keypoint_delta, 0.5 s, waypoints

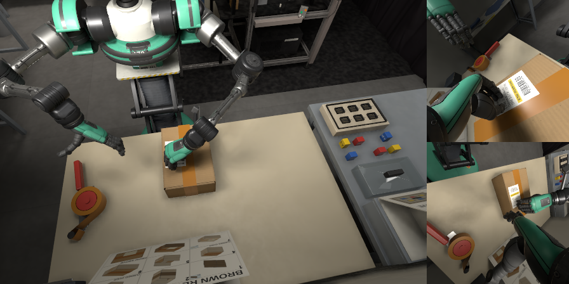R -379 666 345, -27 81 -53, 79 50 36, 96, tips 15 -36 106, 21 130 107, 4 131 108, -13 130 104, -31 125 84. L -127 791 397, 0 100 -1, 99 0 16, 12, tips 15 -33 125, 21 -60 125, 4 -61 126, -12 -61 122, -27 -63 109. Base. Camera 1711, 0 86 51, 100 0 0

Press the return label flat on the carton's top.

R500500499500501500500501500t500500501i500499501m500500500r500499501l500500500 L512452502507501502483499497t501508499i500492500m500492500r500492500l500492500 B500500500
